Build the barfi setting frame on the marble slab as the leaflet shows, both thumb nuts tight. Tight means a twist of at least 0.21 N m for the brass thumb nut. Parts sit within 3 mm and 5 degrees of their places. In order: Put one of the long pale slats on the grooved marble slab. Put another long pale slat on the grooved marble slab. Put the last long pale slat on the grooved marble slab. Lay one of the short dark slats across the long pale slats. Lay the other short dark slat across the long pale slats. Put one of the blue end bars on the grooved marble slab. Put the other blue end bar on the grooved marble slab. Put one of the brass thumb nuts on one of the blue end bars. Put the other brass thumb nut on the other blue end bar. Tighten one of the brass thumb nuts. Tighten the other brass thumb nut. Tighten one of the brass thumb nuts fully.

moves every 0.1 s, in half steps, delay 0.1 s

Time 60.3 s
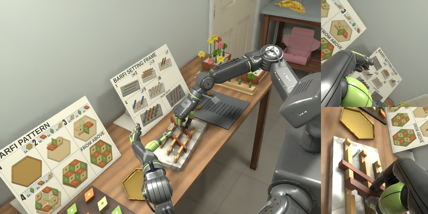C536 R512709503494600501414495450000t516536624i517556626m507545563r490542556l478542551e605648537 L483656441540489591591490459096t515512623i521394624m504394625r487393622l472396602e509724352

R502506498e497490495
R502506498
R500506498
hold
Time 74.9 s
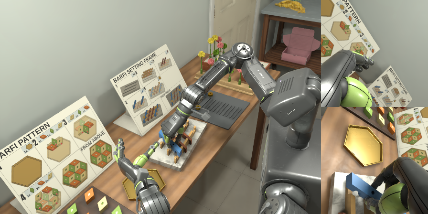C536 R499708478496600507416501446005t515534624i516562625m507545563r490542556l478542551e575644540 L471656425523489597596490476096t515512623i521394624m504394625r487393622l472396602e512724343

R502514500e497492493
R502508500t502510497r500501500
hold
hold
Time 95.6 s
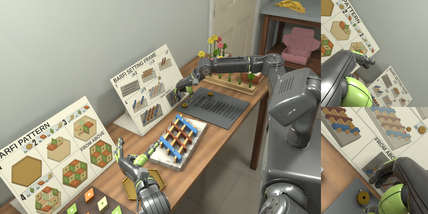C536 R516715567500600500407500538037t515521625i524572625m506573626r490540566l478539560e614665552 L471656426523489597596490476096t515512623i524395624m506394625r490460566l479461560e512724343

R507536497t500506500i500496500m500494500
R507538497
R502528498502500500500t500506500i500496500m500494500
R500516498t500505500i500496500m500494500
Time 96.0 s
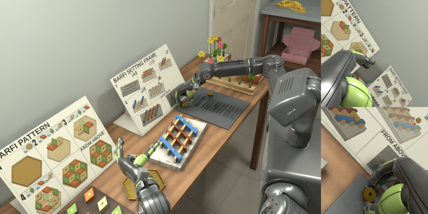C536 R516723567500600500407500538027t515526625i524569625m506567626r490540566l478539560e615667552 L471656426523489597596490476096t515512623i524395624m506394625r490460566l479461560e512724343

Rt500505500i500496500m500494500
Rt500500499i500501500m500494500
Rt500504499i500499500m500498499l500500499
Rt501509497i499497499m500496497r500501498l500500498
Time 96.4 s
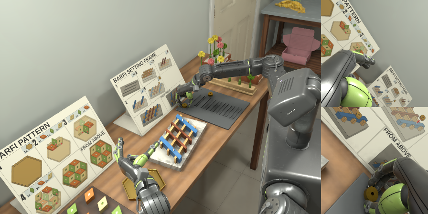C536 R516724567500600501407500538025t515526624i524568625m507563626r490540566l478539560e614667552 L471656426523489597596490476096t515512623i524395624m506394625r490460566l479461560e512724343

R503496496t501515496i499493498m499495497r500500497l501500497
R502490498
R502484498t500511497m499492497r500500497l501501497
R500476498r500500497
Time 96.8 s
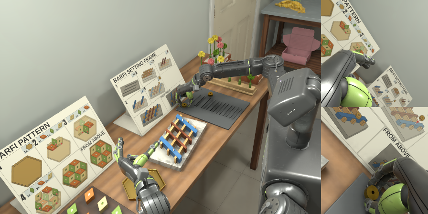C536 R517723567500600501407500538021t516530624i523566625m506565626r490540563l479539557e615667552 L471656426523489597596490476096t515512623i524395624m506394625r490460566l479461560e512724343

R501472496l501500498
R500476498t499506499i500498500m500494498r500500497l500500498
R500482498l500500498
R500488498r500500497l500500498
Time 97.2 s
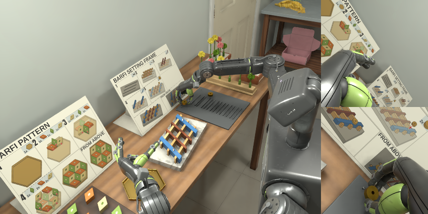C536 R516718567500600501407500538021t515529624i523566625m506564626r491540560l479540554e615666552 L471656426523489597596490476096t515512623i524395624m506394625r490460566l479461560e512724343

Rt500508498r500501497l500501498
hold
Rt500509498m500494498
R500492498t500510498i500497500r499501499l500501499 L501498496498500502500t500495501i500507501m500506500
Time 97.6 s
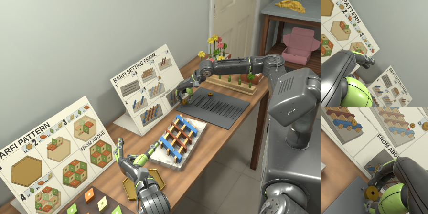C536 R516718567500600501407500538021t515529624i523566625m506564626r491541557l479541552e615666552 L471656426523489597596490476096t515512623i524395624m506394625r490460566l479461560e512724343

R500468498m500493498 L500496486489496506500t500488501i500515501m500512500
R501442494500498500500m500493497r499501499 L500494474478494510500t500488501i500514501m500512500
R496432475500490500500i499497499m500492497r500502499 L502492466471492515500t500487500i500511500m500512500
R492438454500480498500e494488499 L500492465469492517500t500489500i500504500m500512500
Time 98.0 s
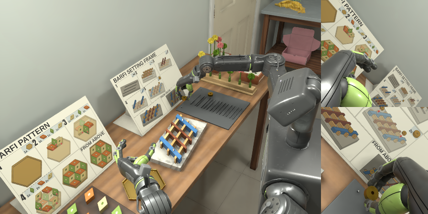C536 R516709565500600500406500535021t515529624i524565625m506564626r490542556l478542551e615664551 L471656422520505598598494480076t515499624i524410626m506407625r490460566l479461560e511718337

R487460433500472498500t500511497 L500490465466492519500t500494500i500504500m500505500
R485486422500466500500 L500490465467492517500t500495500i500504500m500505500
R486496418500462500500 L501492468467492517500t500491500i500504500m500503500r500500499l500500499
R486498416500462500500i500497499 L501492468467492517500t500498500i500502500m500502500r500500499l500499500
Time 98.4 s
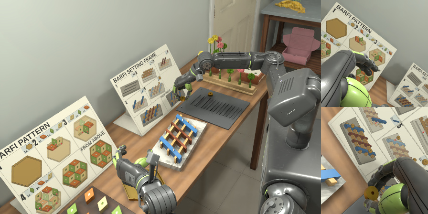C536 R513704549500600501401500512021t515529624i523565625m506564626r490543556l478542551e612662551 L471656414512531594599502487061t515491624i524415626m506415625r490460566l479461560e508707329

R484498416498464500500t499512497i500496499m500492497 L501492468467492517500t500490500i500505500m500505500l500499499
R485498422498466500500 L501492468467492517500t500503500i500500499m501500500r500500501l500500501
R488498437500472500500 L501492470466490519500i500499500m500499500r500500501
R492498452500478502500 L501492470466490519500m500498500
